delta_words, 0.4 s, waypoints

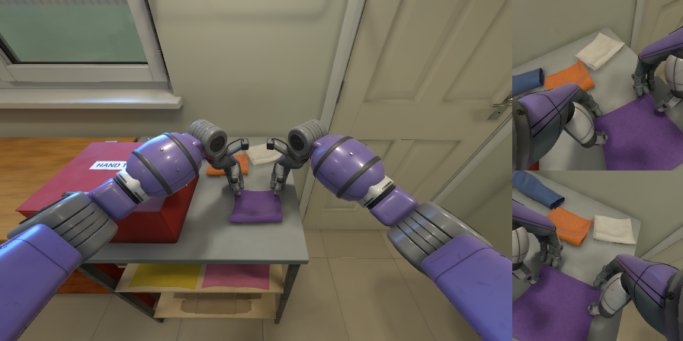R 62 458 424, -23 91 -35, -1 36 93, 32, tips 14 24 124, 21 70 126, 4 70 125, -12 71 122. L -54 458 423, 23 91 -35, 0 -36 -93, 32, tips 15 -23 124, 21 -71 125, 4 -71 125, -13 -71 122. Base. Head 0 42. Camera 1344, 0 67 74, 100 0 0

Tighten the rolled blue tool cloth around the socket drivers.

R right 1 up 26 away 8 tipaway 9 tipright 1 close 1t500500500i500499500m500500500r500500500 L left 3 up 26 away 8 tipaway 9 open 1t500500500i500500500m500500500r500499500
